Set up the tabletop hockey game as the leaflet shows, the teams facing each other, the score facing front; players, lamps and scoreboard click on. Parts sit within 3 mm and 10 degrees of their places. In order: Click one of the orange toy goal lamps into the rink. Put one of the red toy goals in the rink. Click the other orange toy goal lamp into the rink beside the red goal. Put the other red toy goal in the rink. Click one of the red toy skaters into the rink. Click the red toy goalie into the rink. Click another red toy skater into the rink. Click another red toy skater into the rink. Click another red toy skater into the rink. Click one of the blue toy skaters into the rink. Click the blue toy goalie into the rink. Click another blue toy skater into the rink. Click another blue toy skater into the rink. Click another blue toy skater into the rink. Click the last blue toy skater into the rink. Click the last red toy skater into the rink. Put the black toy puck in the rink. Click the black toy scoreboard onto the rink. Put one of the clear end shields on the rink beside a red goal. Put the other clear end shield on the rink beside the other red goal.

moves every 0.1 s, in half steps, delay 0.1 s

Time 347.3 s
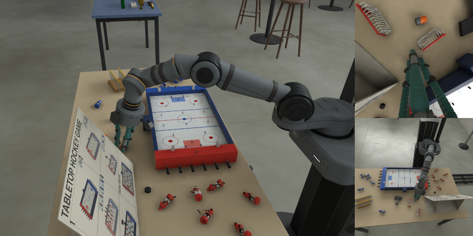C533 R449682473475596507477486596026e523593456

hold
hold
R498502501500500500493
hold
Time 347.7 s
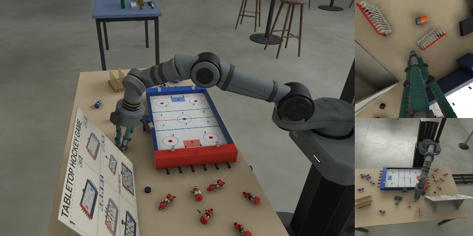C533 R449682473475596507477486596022e523594456

R500500500
R500486500
R500470500
R501466502
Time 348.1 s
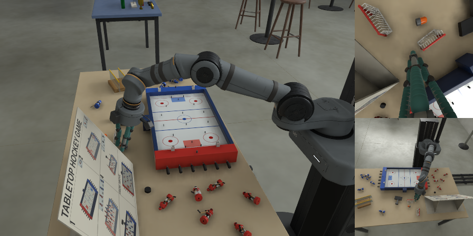C533 R449680473474596508477486596021e523593456

R500472500
hold
R500496500
hold
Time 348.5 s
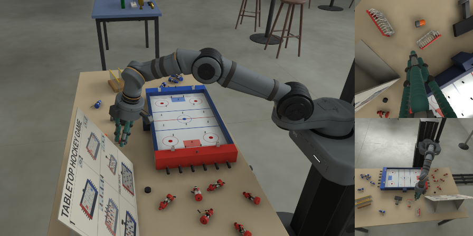C533 R449675473475596507477486596021e524590456

hold
R513474488500510500500e510482480
R526446475500520500500
R543438460500528500500
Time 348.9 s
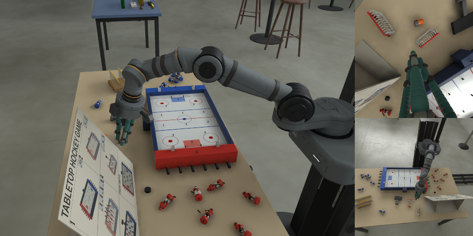C533 R450671471475596508482487597021e525588455

R554450452500532497500
R560464447500536497500
R565474443500538497500
R570482440500538497500
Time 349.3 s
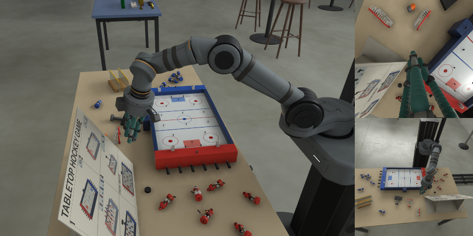C533 R462661460477596514506487599021e534576443

R570490437500536497500
R569496438500538497500
R569502438500538497500
R570508440500538497500
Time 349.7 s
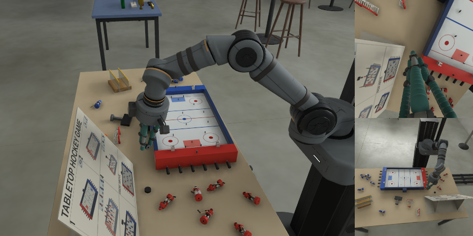C533 R476659447482596519533488594021e544568430

R570514440502536499500
R567522439502536499500
R564528442500536497500
R559540445499536498500
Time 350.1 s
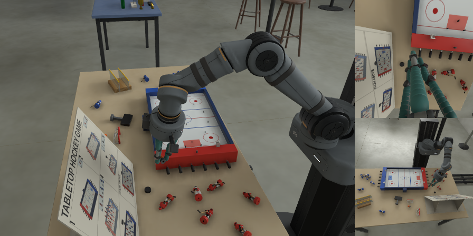C533 R490663433488596523557488581021e552566419

R554550452500536500500
R544556462500530500500
R530558473500522500500e498536474
R516552485499514498500
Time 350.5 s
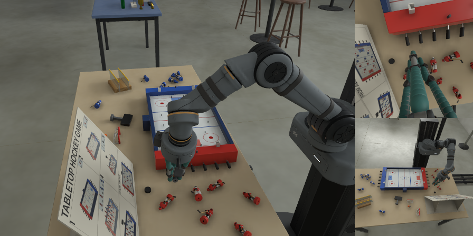C533 R500674423494597525575487565021e554569410

R508538494500506500500
R502522499500502500500
R500512500
hold
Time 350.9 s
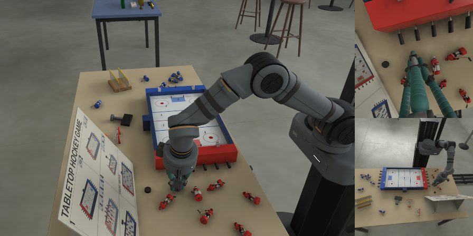C533 R502681421496597526578487561021e553575408

hold
R500500500
hold
R500500500500500500511
hold
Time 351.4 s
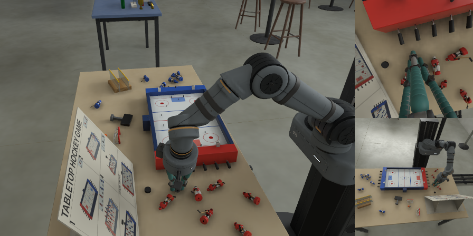C533 R502682421496597526578487561021e552575408

hold
hold
R502498499
R502482496
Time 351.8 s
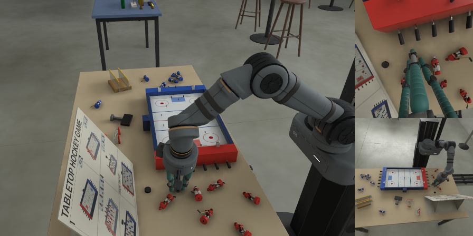C533 R502681421496597526578487561031e552575408

R501464494498500501500
R501454494496498501500
R501454494491494502497
R502464496484488505500
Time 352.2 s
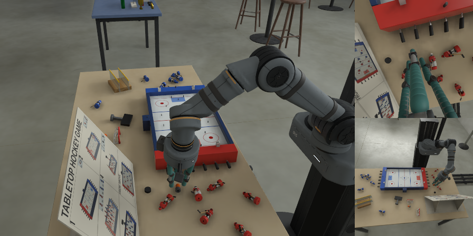C533 R502674420495597523577489562032e555571408

R503474500476484508500
R504480502472482509500
R504486505472482509500
R504492509470482510500
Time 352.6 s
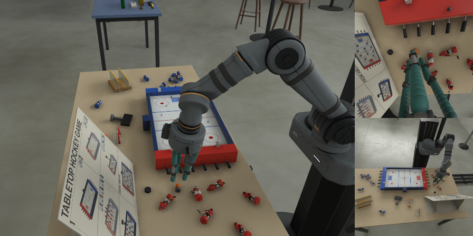C533 R503668420486599505569506572029e562563415

R507494510470480510500
R508494511470480510500
R506496511470480510500
R506498511468480511500
